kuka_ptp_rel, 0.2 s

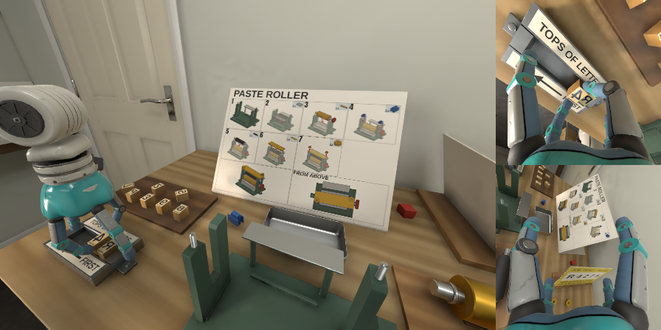R joints 16 67 3 128 -81 57 -103, 419 -253 310, 47 75 -47, 83 -55 -5, 126, tips 0 -73 123, 72 0 123, 0 72 123, -72 0 123. L joints 20 76 -42 130 -115 82 52, 291 356 39, -1 0 -100, 100 -6 -1, 23, tips 0 18 123, 76 0 122, 0 -19 123, -75 0 121. Torso joints 490. Camera 162 32 295, 84 31 -44, 35 -94 0

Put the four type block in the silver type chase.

L: PTP_REL {A1 -0.20, A2 -0.60, A3 -0.45, A4 -0.44, A5 -0.78, A6 -0.17, A7 -0.04}
L: GRIP(8.6)
